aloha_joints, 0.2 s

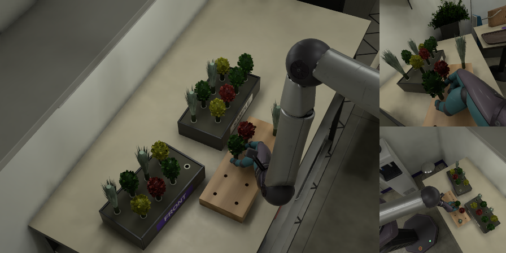R joints 16 90 19 94 42 -77 53, 558 -121 60, 79 -13 -60, -16 -99 0, 18, tips 15 24 124, 15 70 126, 7 44 74, -10 40 66, -22 39 60. Torso joints 891. Base. Camera 282 682 1257, 29 -55 -78, -91 -40 -6
[0.276, 1.577, 0.328, 1.636, 0.734, -1.335, 0.922, 0.19, 0.015, 0.024, 0.124, 0.015, 0.070, 0.126, 0.007, 0.044, 0.074, -0.010, 0.040, 0.066, -0.022, 0.039, 0.060, 0.891, 0.000, 0.000, 0.000]

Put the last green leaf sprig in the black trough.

[0.275, 1.581, 0.328, 1.626, 0.735, -1.330, 0.917, 0.18, 0.015, 0.024, 0.124, 0.015, 0.069, 0.126, 0.006, 0.043, 0.074, -0.010, 0.040, 0.066, -0.021, 0.039, 0.059, 0.891, 0.000, 0.000, 0.000]
